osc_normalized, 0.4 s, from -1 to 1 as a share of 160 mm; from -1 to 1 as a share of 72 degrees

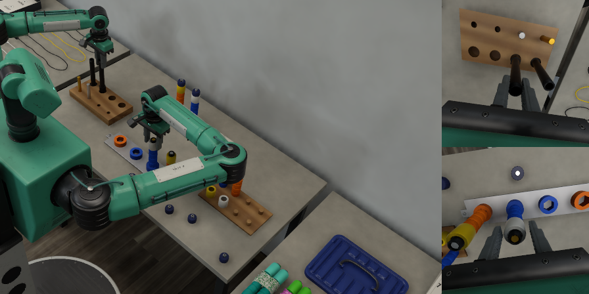R 497 -42 148, -1 0 -100, -4 100 0, 46. L 637 401 175, 0 -1 -100, 1 100 -1, 19. Base. Camera -439 -969 1477, 59 40 -71, 65 -75 12

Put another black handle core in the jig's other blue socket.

[0.009, -0.019, 0.207, 0.000, 0.000, 0.000, 0.17, -0.145, -0.370, 0.167, 0.000, 0.000, 0.000, 0.76, 0.000, 0.000, 0.000]
